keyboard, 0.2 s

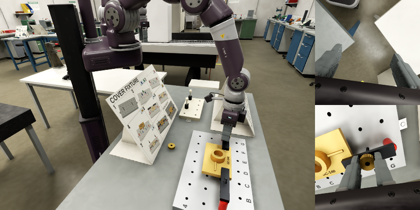R 247 429 508, -1 100 0, 48 0 88, 28. L -107 187 1269, -1 100 0, -35 0 94, 94. Base. Camera 521, -2 49 87, 100 4 0

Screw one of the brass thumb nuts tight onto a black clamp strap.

R> s1 e24 x28
